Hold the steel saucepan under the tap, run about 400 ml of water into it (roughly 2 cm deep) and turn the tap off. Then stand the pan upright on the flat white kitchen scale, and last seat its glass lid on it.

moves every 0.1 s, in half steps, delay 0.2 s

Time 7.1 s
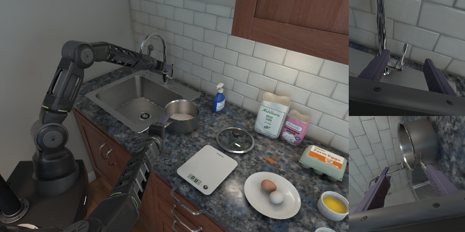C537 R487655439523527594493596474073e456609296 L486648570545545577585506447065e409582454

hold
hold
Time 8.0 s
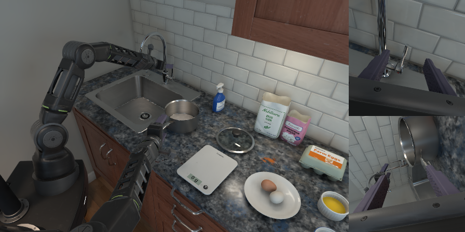C537 R486655439521526594494597475073e457612295 L486648570545544578585506448065e410583454

R502534504507514497490
R503554511508522495500
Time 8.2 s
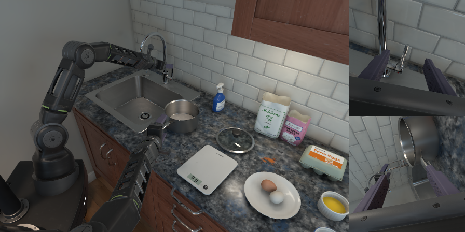C537 R486655439521526594494597475073e457612295 L486648570545544578585506448065e410583454

R504564516509526496482e521570538
R499556525510528495500e520576549
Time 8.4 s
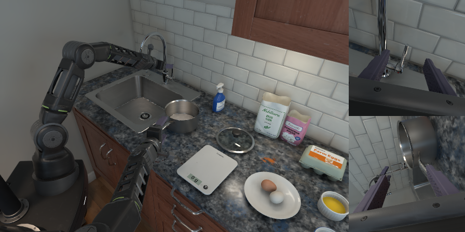C537 R486657440525525594494597476073e458616296 L486648570545544578585506448065e410583454

R494538529510526495490
R487522537509524496500
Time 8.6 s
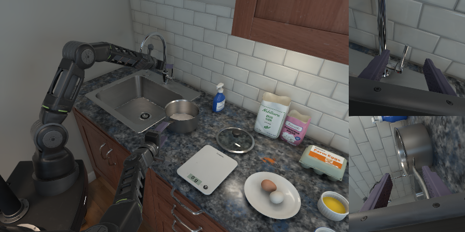C537 R487666442536520591493598481054e461623300 L486648570545544578585506448065e410583454

R485510540507522497493
R483504536507520497500
